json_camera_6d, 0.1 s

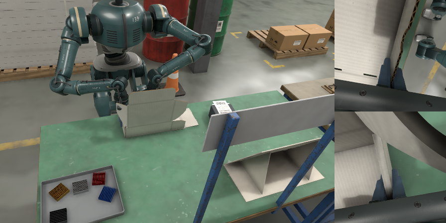R -219 60 1233, -1 89 45, -94 14 -30, 9. L -78 -12 1345, -8 76 64, -31 -63 71, 3. Base. Camera 1679, 9 -76 -65
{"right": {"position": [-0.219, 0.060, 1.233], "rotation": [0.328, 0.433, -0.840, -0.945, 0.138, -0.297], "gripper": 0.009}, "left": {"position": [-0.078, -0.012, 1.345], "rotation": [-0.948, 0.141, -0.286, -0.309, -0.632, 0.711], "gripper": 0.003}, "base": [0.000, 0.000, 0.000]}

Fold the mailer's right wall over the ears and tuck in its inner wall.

{"right": {"position": [-0.217, 0.060, 1.236], "rotation": [0.339, 0.317, -0.886, -0.940, 0.154, -0.305], "gripper": 0.008}, "left": {"position": [-0.078, -0.008, 1.344], "rotation": [-0.944, 0.150, -0.295, -0.322, -0.625, 0.711], "gripper": 0.000}, "base": [0.000, 0.000, 0.000]}
